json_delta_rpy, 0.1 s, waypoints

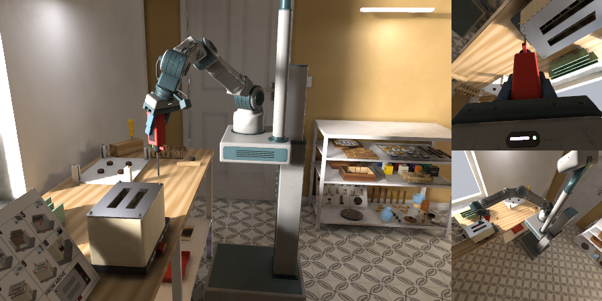R 329 586 365, 37 -21 -91, 50 87 0, 42. Base. Camera -6 1640 623, 10 -95 -29, -99 -11 1

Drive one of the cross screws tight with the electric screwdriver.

{"arm": {"position": {"x": 1.5, "y": -28.1, "z": 24.8}, "rotation": {"roll": 0.0, "pitch": 0.4, "yaw": -1.1}, "grip": 0.29}}
